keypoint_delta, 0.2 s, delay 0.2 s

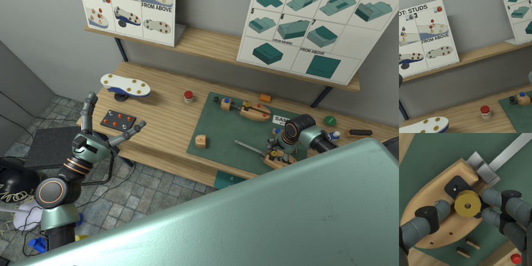R 336 782 313, 0 100 -1, -36 1 93, 31, tips 0 -24 145, 12 24 146, -12 24 147. L -229 435 296, 43 -10 90, 87 31 -38, 126, tips 0 75 145, 12 -74 147, -12 -74 147. Base. Camera 863, 0 88 47, 100 0 0

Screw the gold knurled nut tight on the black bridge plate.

R501500501535500534465500467t500500500i500500500m500500500 L500500500 B500500500
